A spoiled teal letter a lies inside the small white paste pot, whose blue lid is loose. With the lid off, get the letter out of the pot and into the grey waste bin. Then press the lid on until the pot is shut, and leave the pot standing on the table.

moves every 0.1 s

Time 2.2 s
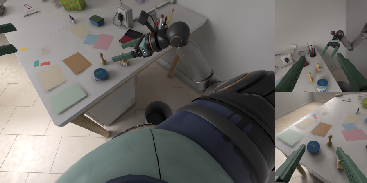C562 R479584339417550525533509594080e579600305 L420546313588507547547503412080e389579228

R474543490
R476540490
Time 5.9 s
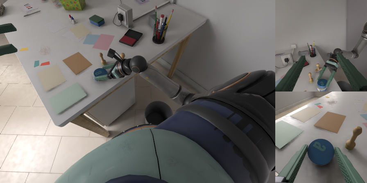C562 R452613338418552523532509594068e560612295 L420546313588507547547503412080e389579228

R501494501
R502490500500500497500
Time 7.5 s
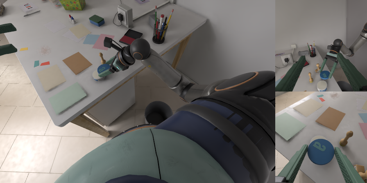C562 R462603336428567521528500596068e557607305 L420546313588507547547503412080e389579228

R544502492500492500500
R550503490500490500500
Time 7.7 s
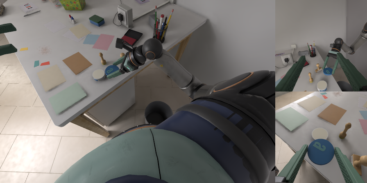C562 R472604334427567516521500598068e567606304 L420546313588507547547503412080e389579228

R552503490500490499500e555486481
R552502490500490499500e552484477
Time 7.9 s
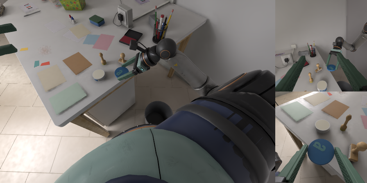C562 R483604332426567511514500599068e580602300 L421545313588507547547503412080e390578228

R551503490500491500500e548482473
R550506490500491500500e542483468
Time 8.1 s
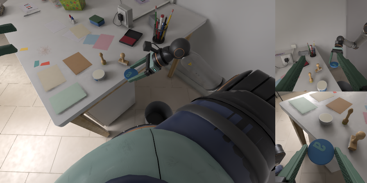C562 R494605329426567506507500600068e591599294 L420546313588507547547503412080e389579228

R545513492500493499500e531488464
R540522494500495499500e520494462
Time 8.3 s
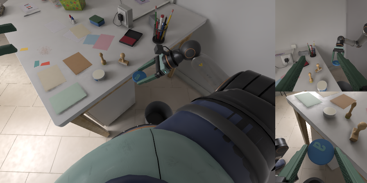C562 R504608328426567502502499600068e598596286 L421545313588507547547503412080e390578228

R533533495
R527542495499500498500
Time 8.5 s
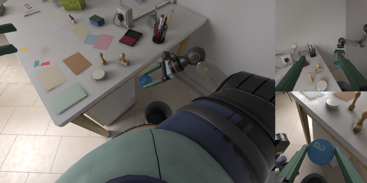C562 R510616327426567501501500600068e601596277 L420546313588507547547503412080e389579228

R523547495
R522548496500501498500
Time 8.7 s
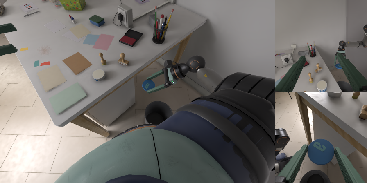C562 R515627326427568500501500600068e601596270 L420546313588507547547503412080e389579228

R522549496500502498500
R521549496
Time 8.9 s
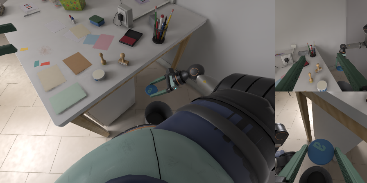C562 R519637325427569502502500600068e601597264 L420546313588507547547503412080e389579228

R521549496500501498500
R522548496500501498500
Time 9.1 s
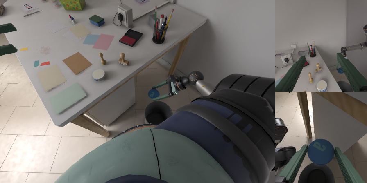C562 R524648324428570502503500600068e601597260 L420546313588507547547503412080e389579228

R522548496501502498500e491506486
R522548496
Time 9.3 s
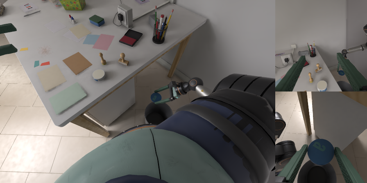C562 R529658323429570503504500600068e599598257 L420546313588507547547503412080e389579228

R521549495500501498500
R521548496500501498500
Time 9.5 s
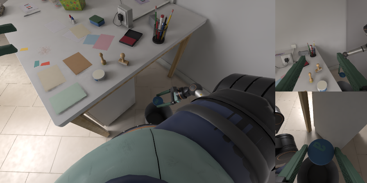C562 R533668323429571503505500600068e597599257 L421545313588507547547503412080e390578228

R522548496500502498500
R522549495
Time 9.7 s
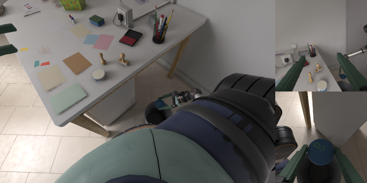C562 R538679322430571504506500600068e595601257 L421545313588507547547503412080e390578228

R521549496500501498500e483514507
R522549496500501498500
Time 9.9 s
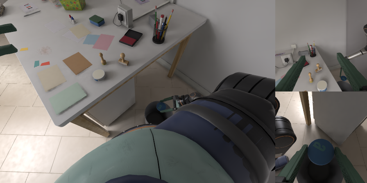C562 R542689321430572505507500600068e592604259 L421545313588507547547503412080e390578228

R522548496500501498500
R522549496500501497500
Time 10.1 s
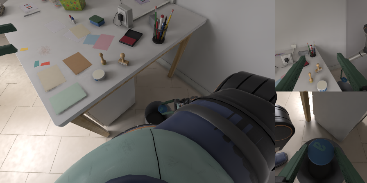C562 R547700320431572506508500600068e587608262 L420546313588507547547503412080e389579228

R518547495499501494500
R514546496499501491500
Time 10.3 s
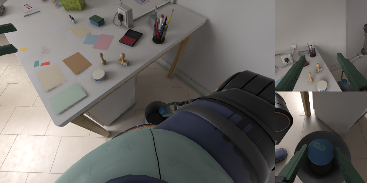C562 R550710319434575506509500600068e583610268 L420546313588507547547503412080e389579228

R510543497499501488500
R505540498498500485500
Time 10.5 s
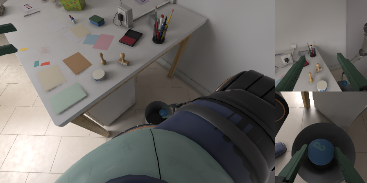C562 R552719319441581506509500600068e578612273 L420546313588507547547503412080e389579228

R503535498498500482500
R501528499498500481500
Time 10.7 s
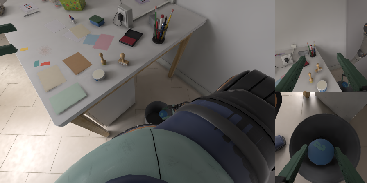C562 R552727319453588504509500600068e574614277 L420546313588507547547503412080e389579228

R501519500498500482500
R500511501498500482500e496502496
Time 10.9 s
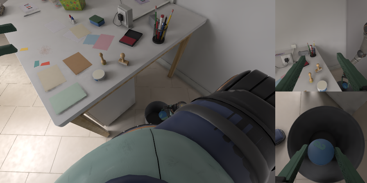C562 R552730319465594503509501600068e572614277 L420546313588507547547503412080e389579228

R500506500498500482500
R499502499499500483500
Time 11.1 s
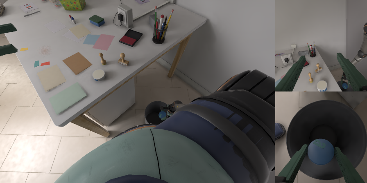C562 R552730319478598501509501600068e572614277 L421545313588507547547503412080e390578228

R500501500499500483500
R500501500498500483500
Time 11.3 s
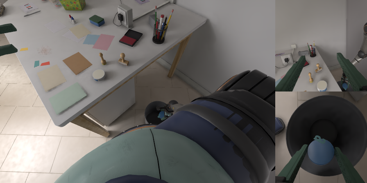C562 R552731319490600501509500600068e572614276 L421545313588507547547503412080e390578228

R500500500498500484500
R501500500499500486500e491501509
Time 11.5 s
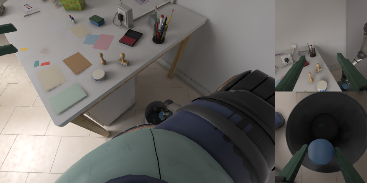C562 R552730319502600500509500600068e569615277 L421545313588507547547503412080e390578228

R501500500499500489500
R502500500499501493500
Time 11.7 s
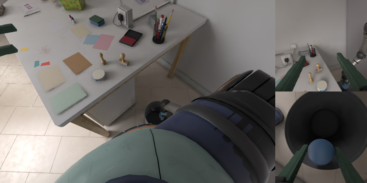C562 R552731319509600499509500600068e567615279 L421545313588507547547503412080e390578228

hold
R500500500500500499500
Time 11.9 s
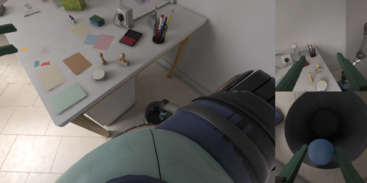C562 R553731319511599499509500600068e566615279 L421545313588507547547503412080e390578228

hold
hold
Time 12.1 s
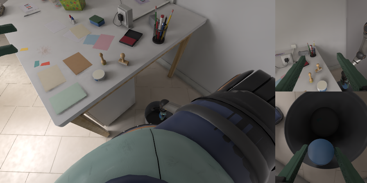C562 R553731319511599499509500600068e566615279 L421545313588507547547503412080e390578228

R499495500500500502500e512497500
R497488500500500505500e523494498
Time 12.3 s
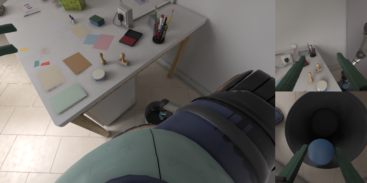C562 R552729320509600499509500600068e568615279 L421545313588507547547503412080e390578228

R496478500501500509500e534490493
R493469501501500513500
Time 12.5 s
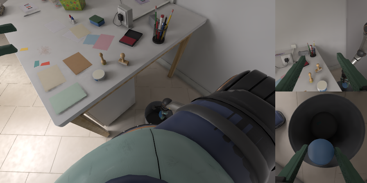C562 R551724319502600500509500600068e575613278 L421545313588507547547503412080e390578228

R491460501501501516500
R489454502501501517500
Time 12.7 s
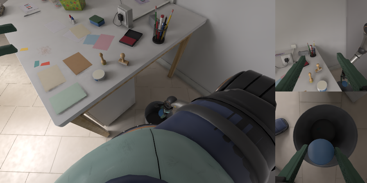C562 R549714320490599501510500600068e584609275 L421545313588507547547503412080e390578228

R489452503501500517500
R488451503502499517500
